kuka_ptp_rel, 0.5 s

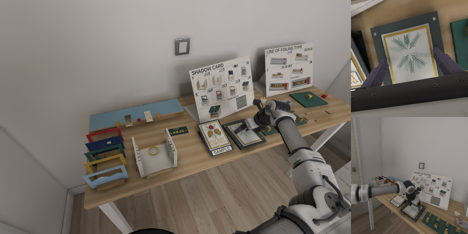R joints 96 80 -87 68 -88 67 -29, 628 -564 39, 42 -1 -91, -4 -100 -1, 94. Torso joints 649. Camera 247 -31 627, 69 -28 -67, -37 -93 0

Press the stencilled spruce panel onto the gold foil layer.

PTP_REL {A1 -1.38, A2 1.68, A3 -0.50, A4 -1.20, A5 0.19, A6 2.50, A7 0.89}
GRIP(39.2)
